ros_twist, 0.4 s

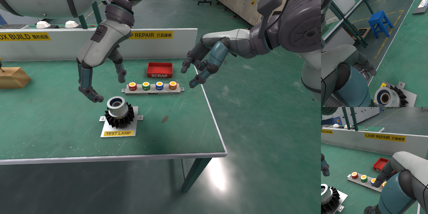R 593 -132 180, -8 58 -81, 99 13 -1, 31, tips 22 23 153, 22 94 155, 8 54 93. L 591 112 160, 0 0 -100, 73 -69 0, 74, tips 22 -11 153, 30 -105 155, 6 -105 154. Camera 257 -8 422, 66 -7 -75, -10 -99 0

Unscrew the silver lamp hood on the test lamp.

right_twist: {linear: {x: 0.000, y: 0.000, z: 0.000}, angular: {x: 0.00, y: 0.00, z: 0.00}}
right_gripper: {position: 0.032}
right_thumb: {thumb_x: 0.000, thumb_y: 0.000, thumb_z: 0.000}
right_index: {index_x: 0.000, index_y: 0.000, index_z: 0.000}
right_middle: {middle_x: 0.000, middle_y: 0.000, middle_z: 0.000}
left_twist: {linear: {x: -0.009, y: -0.013, z: -0.124}, angular: {x: 0.00, y: 0.00, z: -0.43}}
left_gripper: {position: 0.072}
left_thumb: {thumb_x: 0.000, thumb_y: -0.002, thumb_z: 0.000}
left_index: {index_x: 0.000, index_y: 0.004, index_z: -0.001}
left_middle: {middle_x: 0.000, middle_y: -0.003, middle_z: 0.000}
